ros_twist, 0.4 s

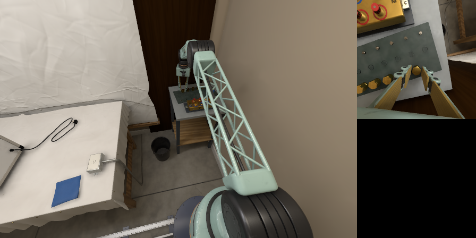R 1102 -70 49, 0 0 -100, 36 93 0, 38. Camera 55 194 859, 63 -13 -77, -20 -98 0

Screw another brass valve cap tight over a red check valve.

twist: {linear: {x: 0.001, y: 0.000, z: -0.005}, angular: {x: 0.00, y: 0.00, z: 0.00}}
gripper: {position: 0.022}
